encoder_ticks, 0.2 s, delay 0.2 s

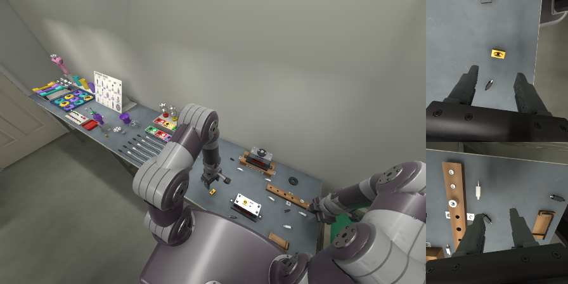R joints 26 25 37 103 2 15 -126, 356 -330 129, 0 1 -100, -99 -15 0, 42. L joints -5 13 48 111 -1 7 73, 324 168 131, 0 0 -100, -92 39 0, 60. Torso joints 794. Base. Camera 14 29 867, 60 26 -76, 39 -92 0
2341,2332,2470,3219,2066,2221,612,42,1996,2197,2593,3315,2036,2132,2874,60,794,0,0,2048

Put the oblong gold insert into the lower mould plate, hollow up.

2341,2332,2470,3219,2066,2221,612,42,1995,2216,2603,3301,2033,2117,2878,60,794,0,0,2048
